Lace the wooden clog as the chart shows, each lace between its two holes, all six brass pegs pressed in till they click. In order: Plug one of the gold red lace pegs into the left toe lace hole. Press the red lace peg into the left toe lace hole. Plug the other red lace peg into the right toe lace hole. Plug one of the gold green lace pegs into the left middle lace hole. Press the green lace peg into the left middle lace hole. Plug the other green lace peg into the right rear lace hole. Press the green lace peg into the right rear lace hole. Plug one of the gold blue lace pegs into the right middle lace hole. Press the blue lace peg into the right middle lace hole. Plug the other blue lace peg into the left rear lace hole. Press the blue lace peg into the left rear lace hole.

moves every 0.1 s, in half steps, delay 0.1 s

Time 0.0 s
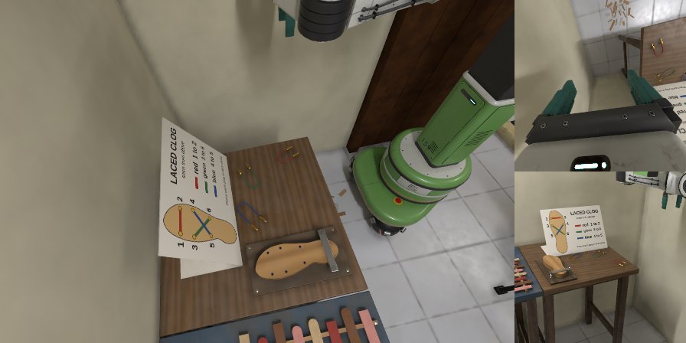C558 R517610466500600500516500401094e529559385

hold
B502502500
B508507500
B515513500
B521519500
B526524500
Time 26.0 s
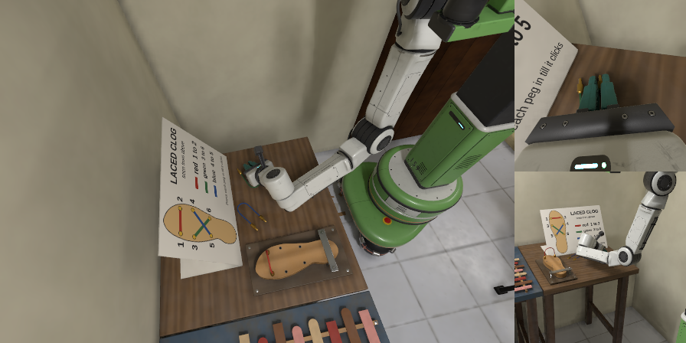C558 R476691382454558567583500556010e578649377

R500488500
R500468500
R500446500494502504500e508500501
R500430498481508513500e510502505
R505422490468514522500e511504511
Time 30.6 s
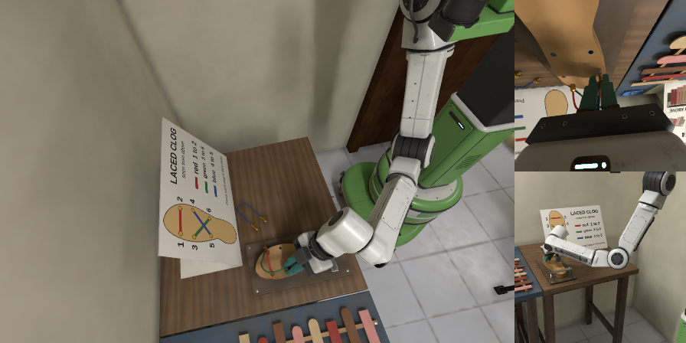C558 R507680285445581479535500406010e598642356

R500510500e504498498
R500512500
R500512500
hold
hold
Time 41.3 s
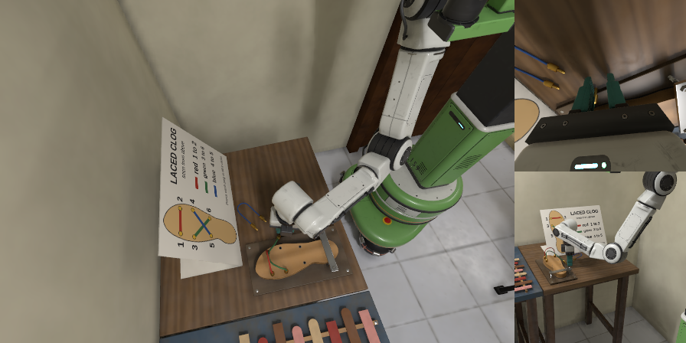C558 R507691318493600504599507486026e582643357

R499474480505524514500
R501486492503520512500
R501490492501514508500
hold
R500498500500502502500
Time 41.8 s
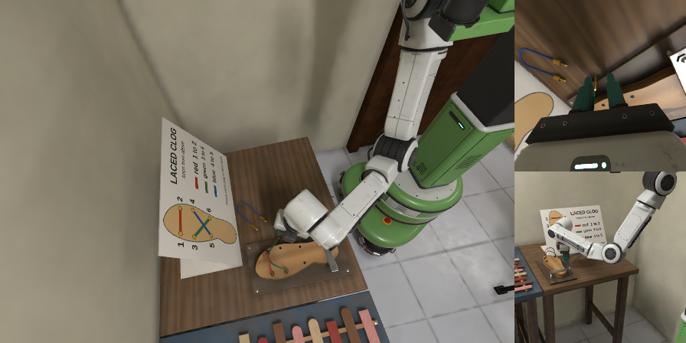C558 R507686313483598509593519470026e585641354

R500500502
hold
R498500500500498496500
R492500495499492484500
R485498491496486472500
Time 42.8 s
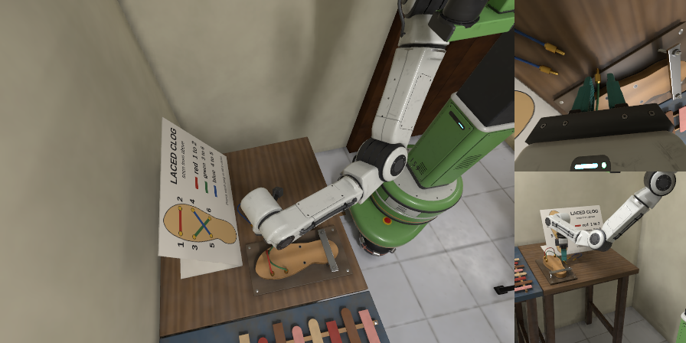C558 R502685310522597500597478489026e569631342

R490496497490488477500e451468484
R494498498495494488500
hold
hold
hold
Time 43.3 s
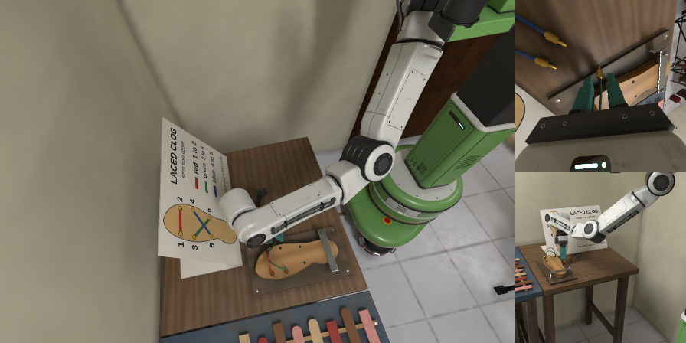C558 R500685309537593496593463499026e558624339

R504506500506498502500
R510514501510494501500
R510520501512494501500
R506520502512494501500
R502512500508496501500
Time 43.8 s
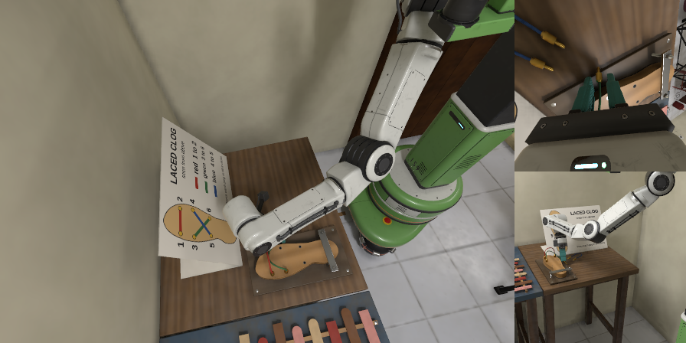C558 R502688309536593504593464499026e558624338

hold
R500500500
hold
R500500500500500500482
hold
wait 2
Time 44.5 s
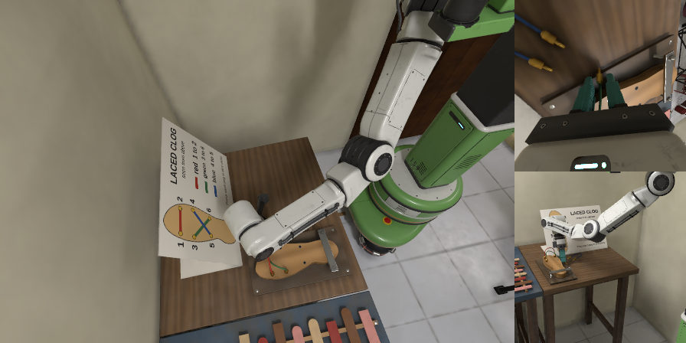C558 R502689309536593507593464499020e557623338

hold
hold
R500496502
R500484500500500500497
R502468498498500502497
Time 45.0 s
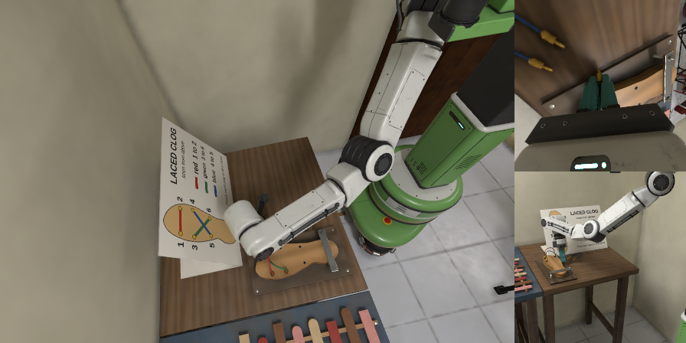C558 R502688309536593507593464499011e557623338

R503454488488502505497
R507448482475504510497
R512446475463506515497
R516450473454508519504
R528460474452508521500e579536518
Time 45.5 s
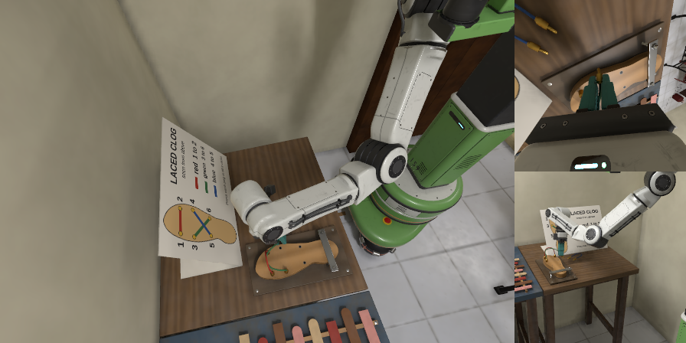C558 R504676304527595486596473503011e566627338

R540472479452508521500e590542533
R547494487454508521500e592554561
R546510497458508521500e583568600
R540518501462506519500e564564615
R528516500469504516500e547546602
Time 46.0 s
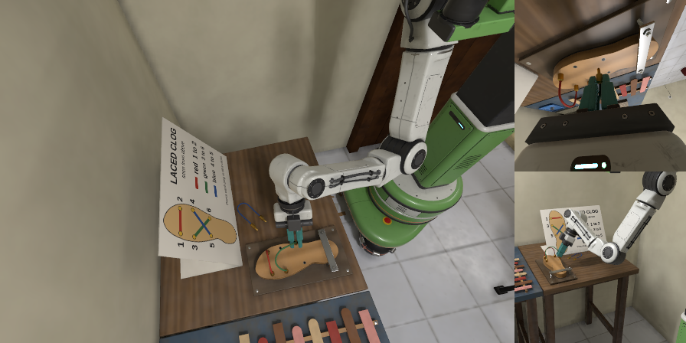C558 R516674301505583445600496502011e592643358

R514512501479502508500e525524564
Re510510527
hold
hold
R500502500500500500490
R500508500
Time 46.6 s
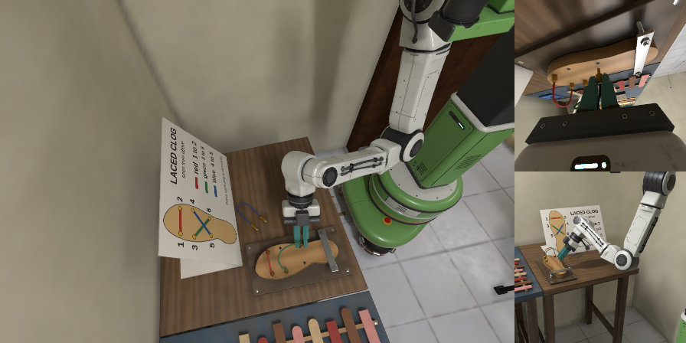C558 R518675301501578437600500501011e595647367

R500512500
R500514500
R500512500
R500510502
R500510502
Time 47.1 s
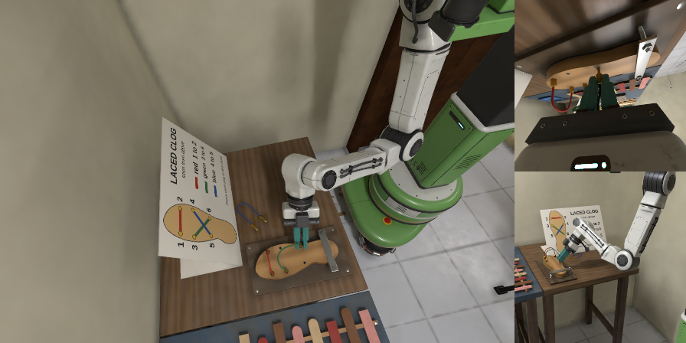C558 R518678300501578437600500501011e595647368

R500512500
R500512500
R500510500
hold
hold
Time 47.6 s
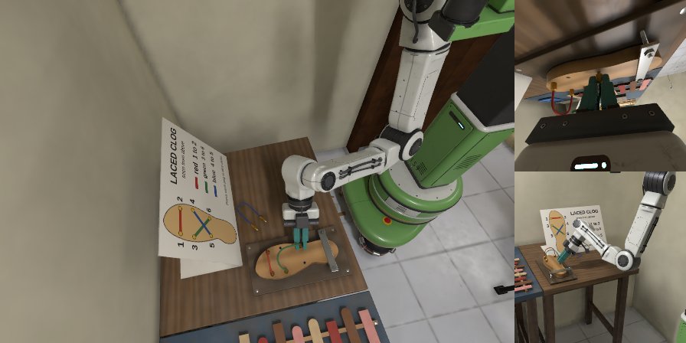C558 R518680301501578437600500501011e595647368

R500512500
R500518500
R500522502
R500522502
R500518502
hold
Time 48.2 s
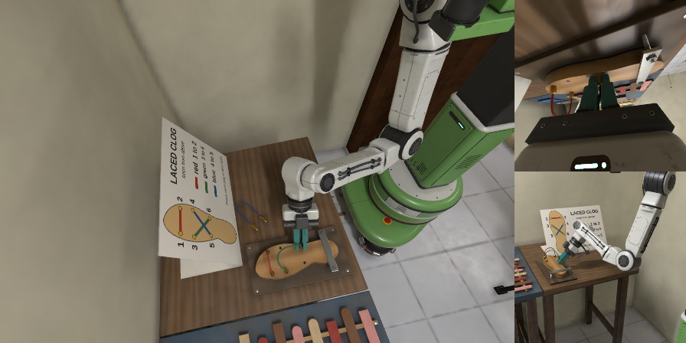C558 R518682300501577436600500501011e596647369

hold
R500512502504500500510
R500512502504500500507
hold
hold
R506512500502500498500
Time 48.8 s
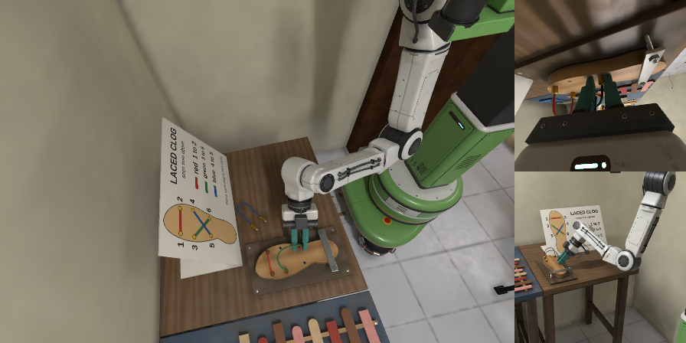C558 R517682300500577437600501501019e595647369

hold
R503506508514498499500
R504494520534498499500
R502484526550500500500e482482450
R499476514554500500500
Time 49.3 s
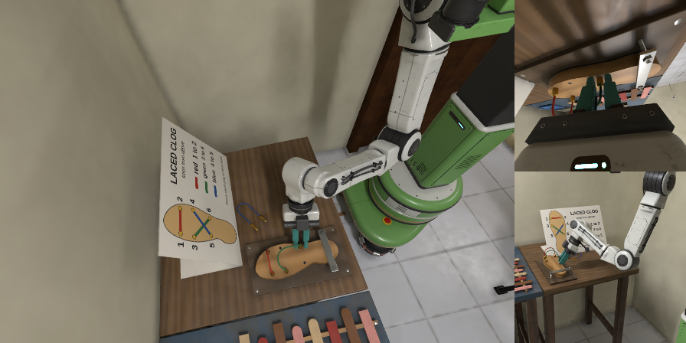C558 R518681303501586449600500501018e594647368

R494480504546500499500
R486488501530502500500
R488498501514500501500
R494508500
R496514500
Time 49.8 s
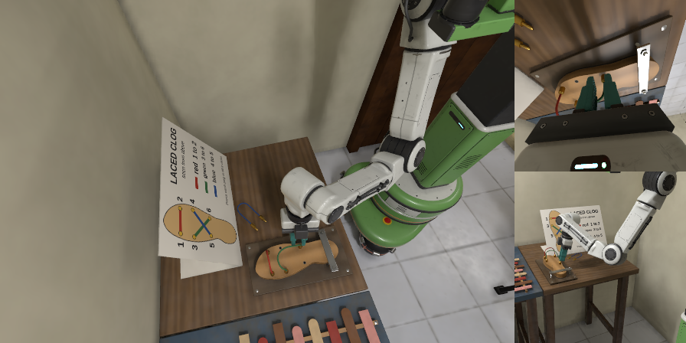C558 R516678304501597476600500501018e589641354

R496516500
R496516502
R496518502
R496520502
R496520502502502500500
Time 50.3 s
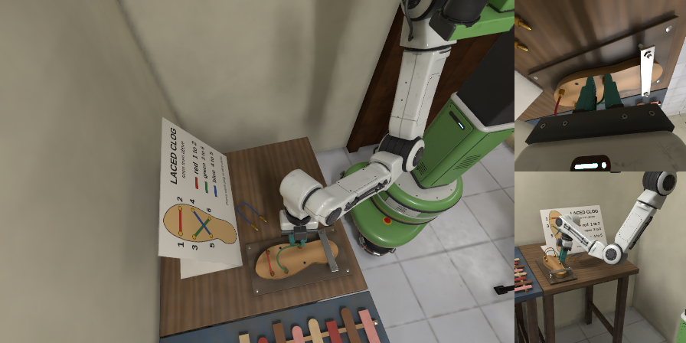C558 R516680304501597475600500502018e589641354

hold
hold
R498506502502500502509
R500494504
R499488516
R498486526500504500500
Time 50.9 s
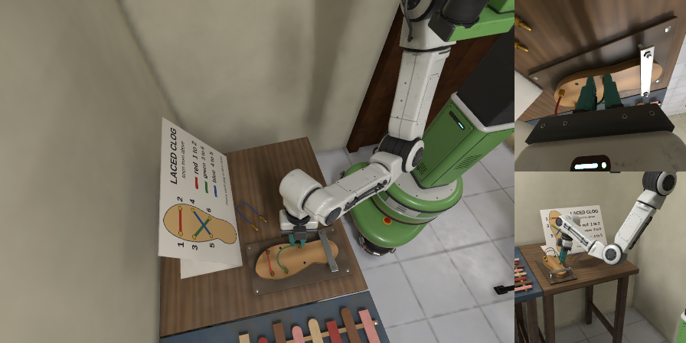C558 R516680304501597475600499502018e589642354

R496488532498516496500e506500502
R494490530495530490500
R490492529491544481500
R484494531490554475500
R480496529490560473500
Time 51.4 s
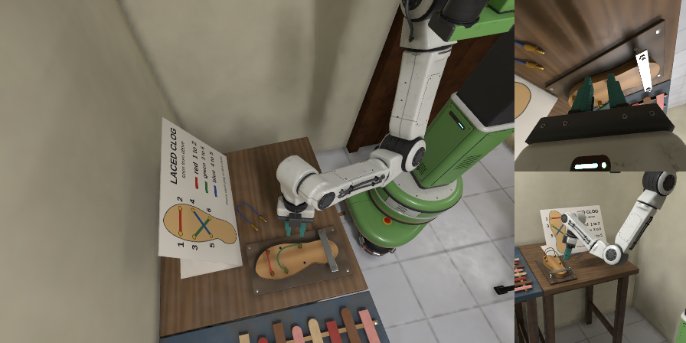C558 R514677311503596472598492482028e590641354

R478498524492560471500
R478498522492558469500e482470450
R476500522492556467500e474466450
R474500522494556467500
R472500522497556466500
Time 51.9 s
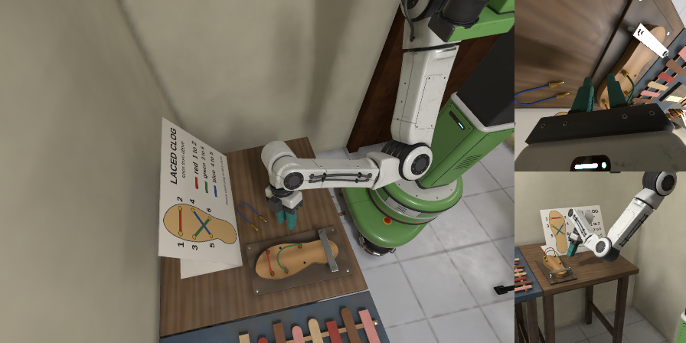C558 R509677318510591461569465437028e586635344

R474502520497556464500
R472502520497554464500
R472502520499554464500
R472502520499554462500
R472502520499552460500
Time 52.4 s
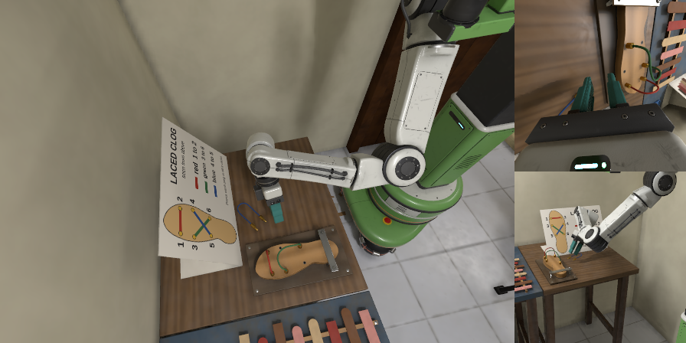C558 R501677323517586451515449416028e574626335

R472502520499550458500
R472502520501550458500
R472502520503548456500
R473504518503548456500
R473506518503546454500
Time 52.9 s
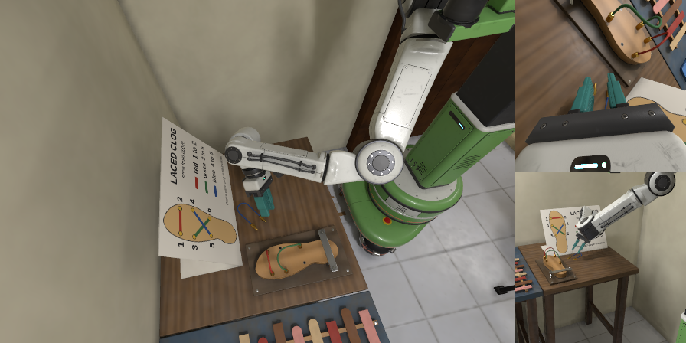C558 R494678328524578442457455422028e557617333

R475510516503546454500
R477514514505544454500
R485518507505538456500
R494520500505532462500
R500518496504524472500
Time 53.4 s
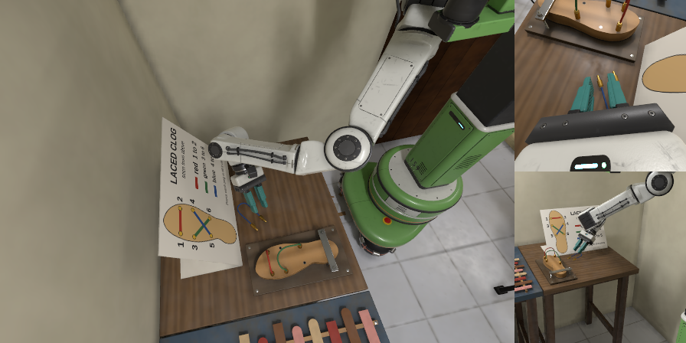C558 R488681332529569434416485447028e542611337

R502512496503516480500
hold
hold
R500500500500500500500
hold
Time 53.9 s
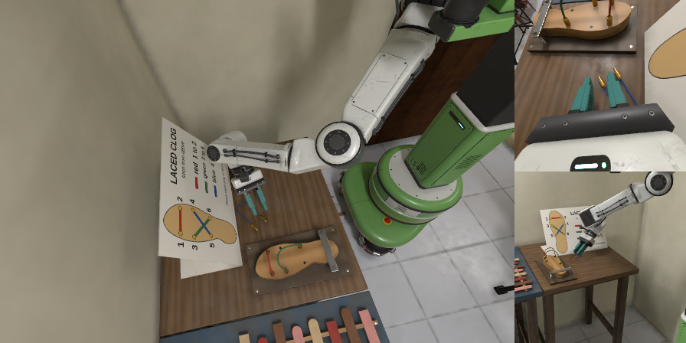C558 R488684331531566431409500458028e539611338

R500502500
R500510496
R503522492e498502504
R503528490
R503528488
R503524492
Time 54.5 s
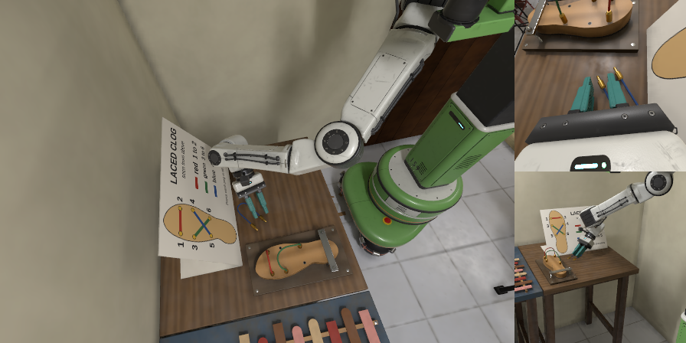C558 R489688329531566431409500458028e538611339

R502516496
R502508498
hold
hold
hold
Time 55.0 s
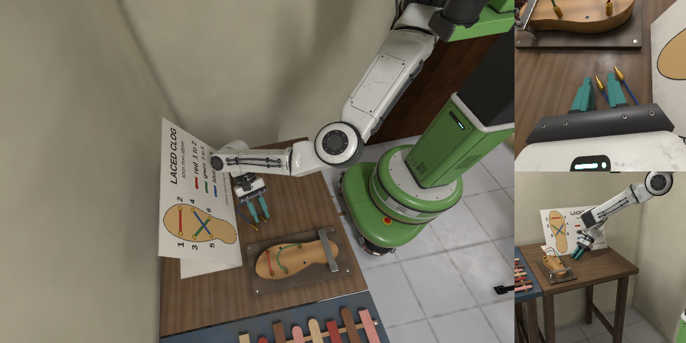C558 R490691328531566431409500458028e539613340

R500500502500500500472
hold
hold
hold
hold
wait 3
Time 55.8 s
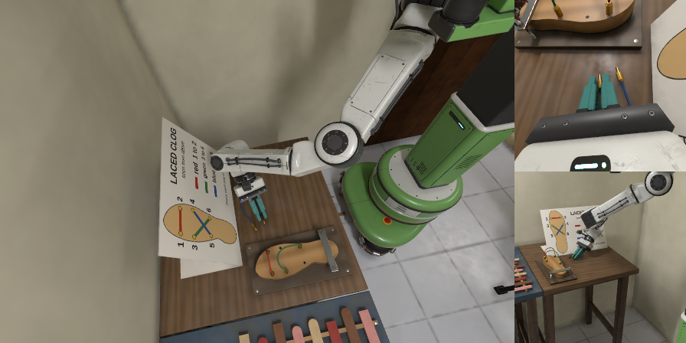C558 R490691328531566431409500458011e539613340

R500492500
R500478500
R500466500498494506500
R500464500495486518500
R500464500490476529500
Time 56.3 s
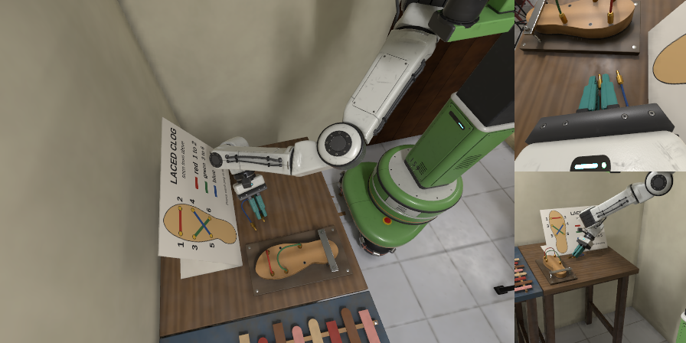C558 R490687328531566432410496456011e540611338

R500462500485470539500
R502462502485466543500
R504464500485462545500
R508464501484462547500e529506486
R512466503486462547500e522488478
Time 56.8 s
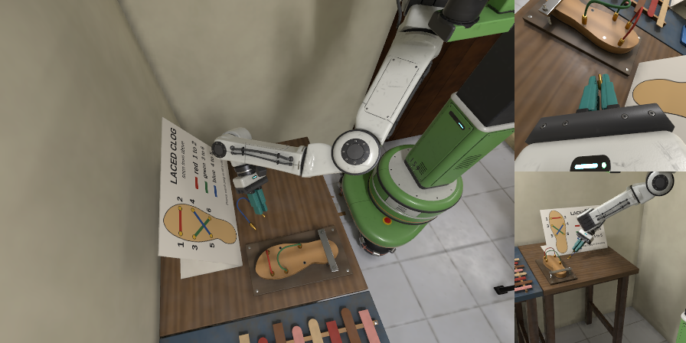C558 R490677328526568432435460435011e546612334

R516466503487462545500e514472471
R520470505489462545500e512468469
R524474506489462545500e516470469
R526476506488460547500e520474471
R528478506491460545500e522478476
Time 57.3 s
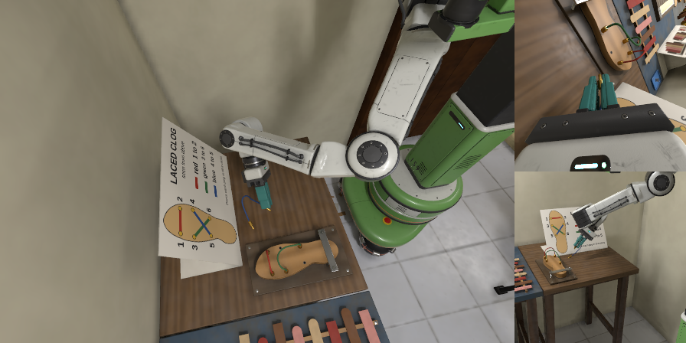C558 R495669329520570432483434427011e552607327

R532482506493460546500e526480476
R532484506493460546500e528482478
R531486508493460546500e530486480
R532486506493460546500e529490484
R534488507493460546500e531492484
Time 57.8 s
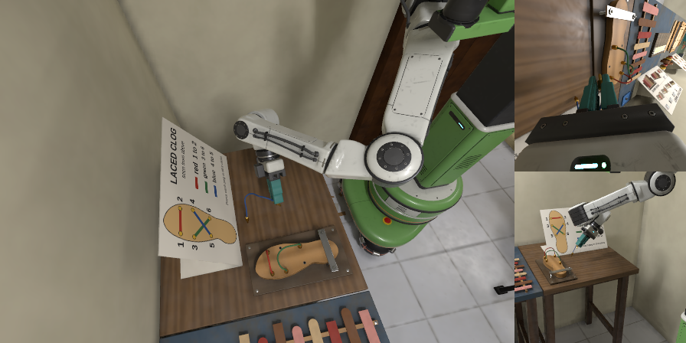C558 R503664331513573433538433436011e558602321

R534488507495460546500e533492484
R535488509497458546500e535494487
R535488509497458546500e535494489
R533490509497458546500e535496489
R534492507497460546500e537498491
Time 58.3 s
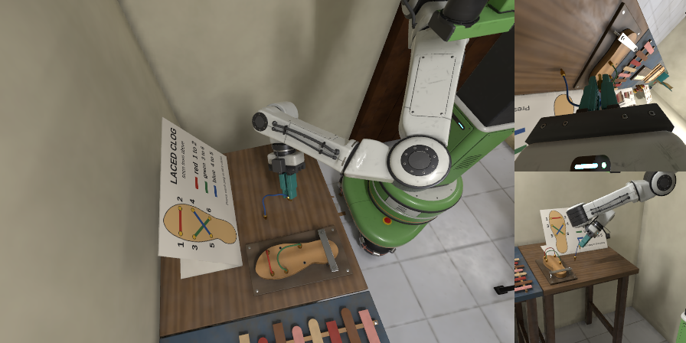C558 R514661333507574434585461464011e569600317

R534492507499460544500e541500491
R532494506499462542500e540506497
R526502506499466536500e540516503
R518508505500472530500e530514504
R508510503500480522500e510500499
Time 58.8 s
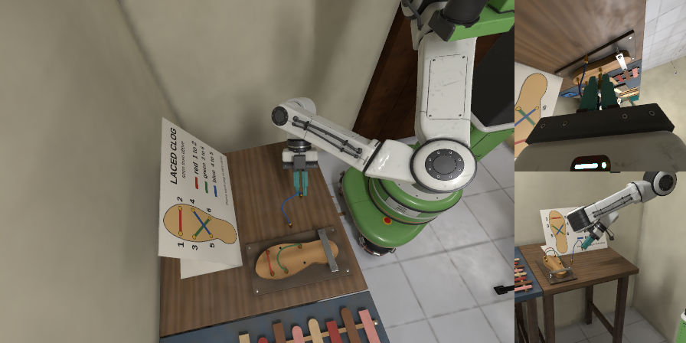C558 R521661334502575434599491493011e578601316

R502520502501488514500e498496498
R500534500
R491540487
R479536464
R468528445
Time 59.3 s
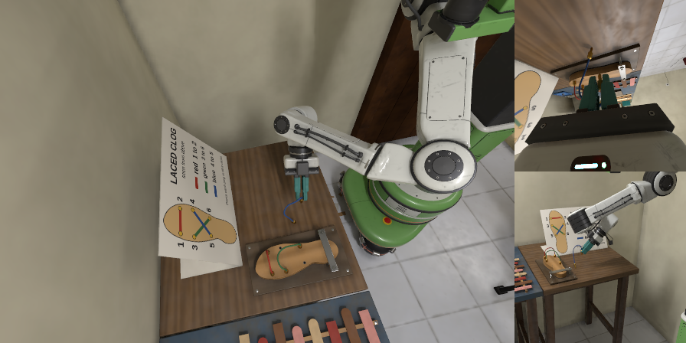C558 R520668332500576434600500501011e579602316

R465522437e496488494
R461518433e492486493
R459518433500500500500e490490495
R461516433e490494499
R461516433e488494499
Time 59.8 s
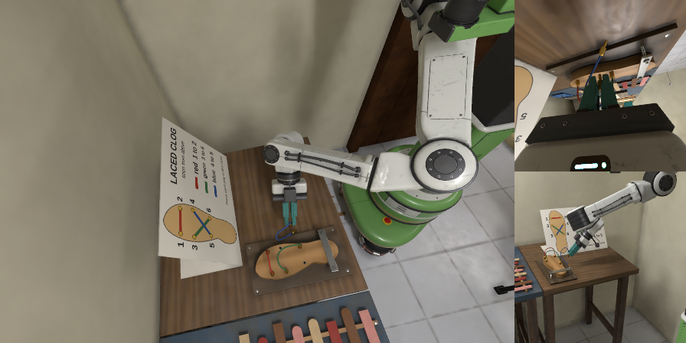C558 R510674315501576435600499501011e578600315

R464516441e492504503
R473512454e496510506
R484508473
R493502487
hold
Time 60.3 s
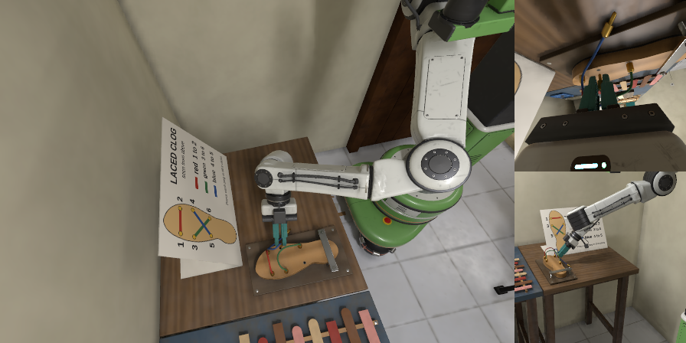C558 R503678303501576435600500501011e576601316

hold
hold
R500506502
R500512502
R500514502
R500512502
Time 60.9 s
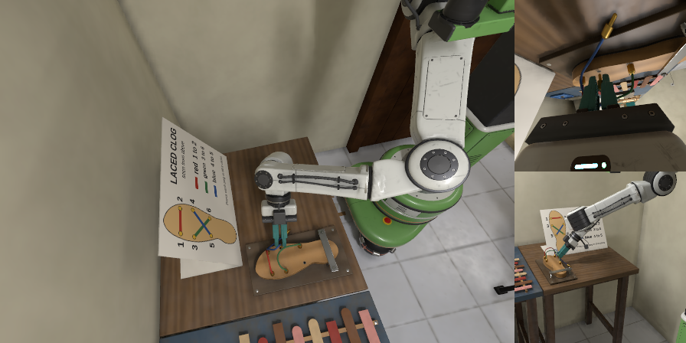C558 R503679302501576435600500501011e576602316

R498510502
R498510500
R500512500
R500512500
hold
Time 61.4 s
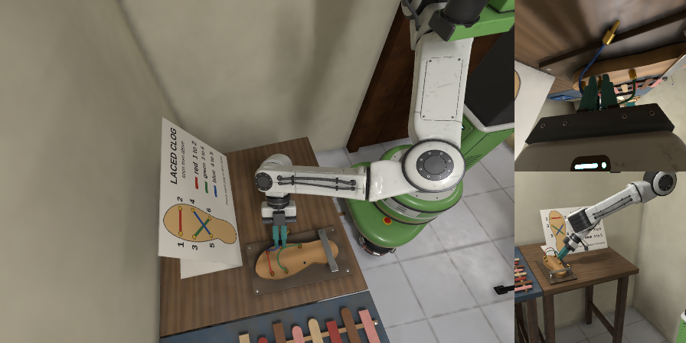C558 R503681303501575434600500501011e575603317

hold
R500504502502500500510
R500504500502500500507
hold
R500504500500500500500
hold
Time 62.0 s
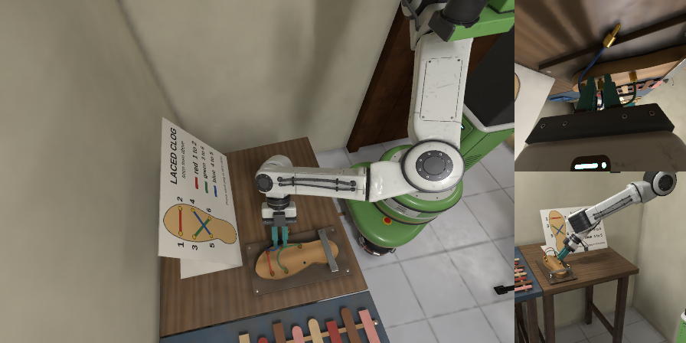C558 R503682302501576435600500501018e576604318

R498496504510500501500
R497488508526500502500
R500484506536500501500e527484488
R500484504538500501500e525484488
R500486502538500501500
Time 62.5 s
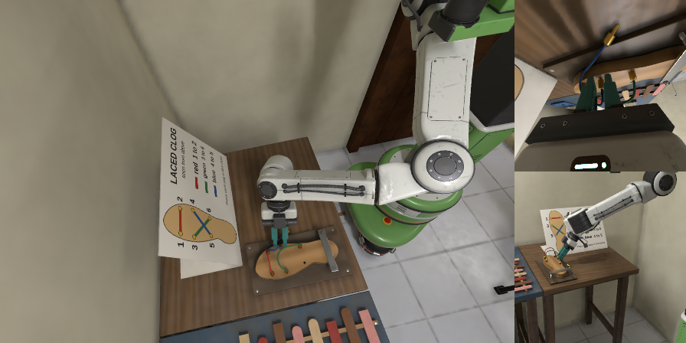C558 R503681303500585447600500501018e579602316

R500488500538500501500
R494490500532500500500
R488496501522500500500
R488502501512500501500
R494510502
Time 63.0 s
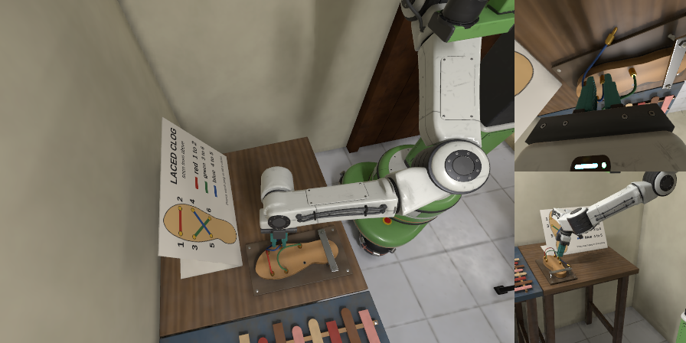C558 R502678304500597474600500501018e582601315

R496514500
R496516502
R496522500
R496528500
R498528500
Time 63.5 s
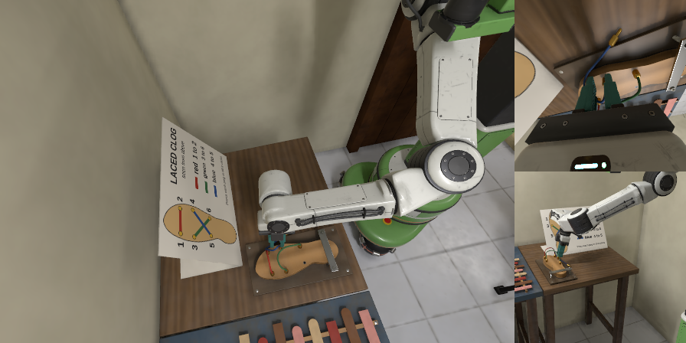C558 R501679304500597475600500501018e581602316

hold
hold
R502528500
R506528498
R506530500
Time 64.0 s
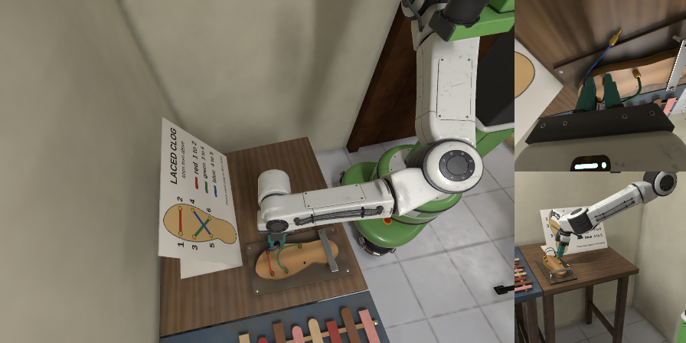C558 R501679303501597475600500501018e581602316

R502524502
R504520502
hold
R504520500
R504518498
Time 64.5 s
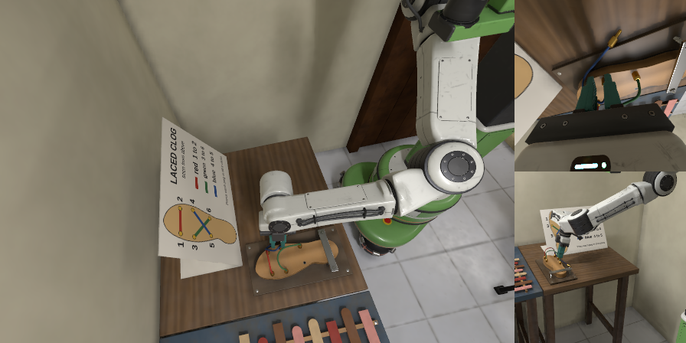C558 R501680303500597475600501501017e582603316

hold
hold
R502506500502500498509e498494498
R500494506
R499488520
R503486534500502502500
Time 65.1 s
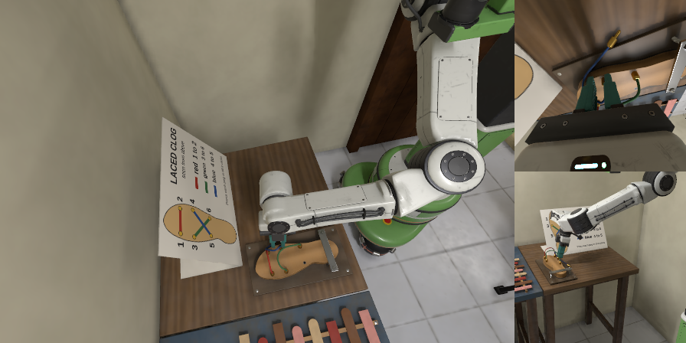C558 R501680304501597476600500501022e581602316

R519490546502510500500
R534496549504520498500
R545506547508530499500
R547514542508536499500e552494498
R540518531508530499500
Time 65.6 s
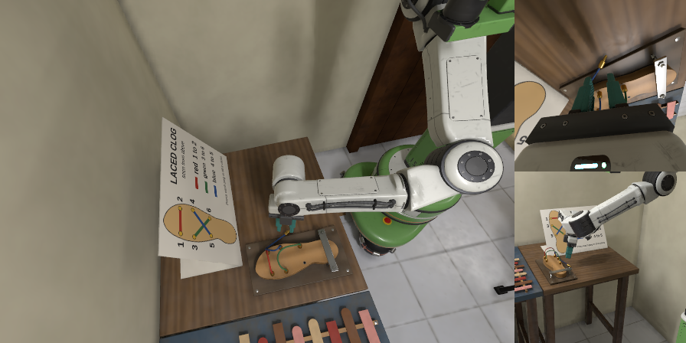C558 R509679316497598480599500484026e589603316

R529516520506522498500
R513510511504512500500
R504504504
hold
R500500500
R498500500498502498494
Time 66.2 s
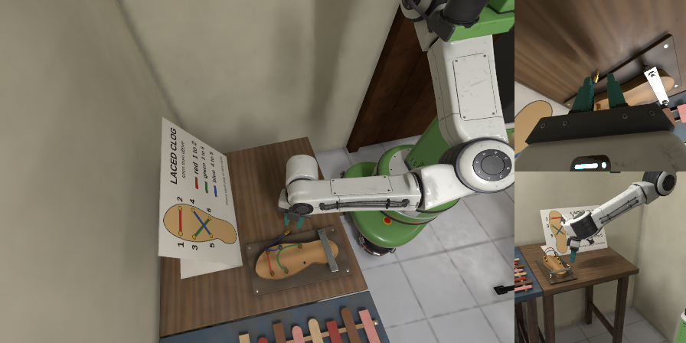C558 R514682319494599484596501470026e596602316

R489504491498516494500
R475506484499530488500
R469508480501544482500
R469510482501556480500
R469512480502560478500
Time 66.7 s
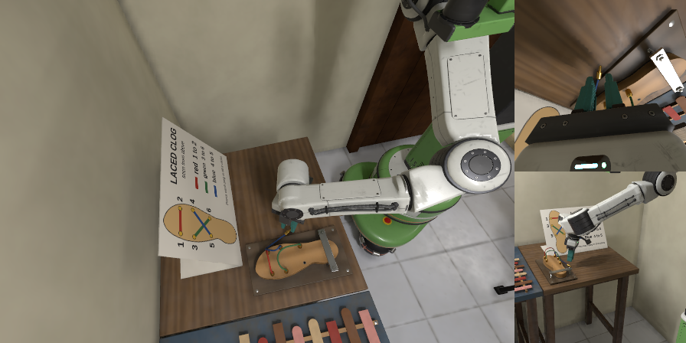C558 R510683317499599484587493452020e588599314

R473514482504560478500e434478495
R481522485503550482500e448486500
R489528487503536488500
R497528492502518494500
R500522496
